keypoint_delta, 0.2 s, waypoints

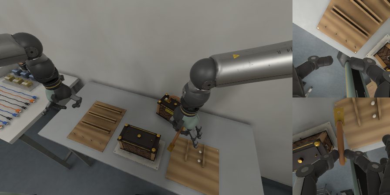R 143 518 274, -1 100 1, 81 1 -58, 5, tips 0 -12 144, 23 78 145, 0 11 146, -23 81 144. L -360 508 385, 0 100 0, 98 0 18, 25, tips 0 22 129, 23 -98 133, 0 -21 131, -23 -103 129. Base. Camera 760, 0 75 66, 100 0 0

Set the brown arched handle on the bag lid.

R485500500503500494497500506t500515493i500500500m500475487r500500500 L501500500503500501494500499t500500500i500496496m500500499r500500500 B500500500
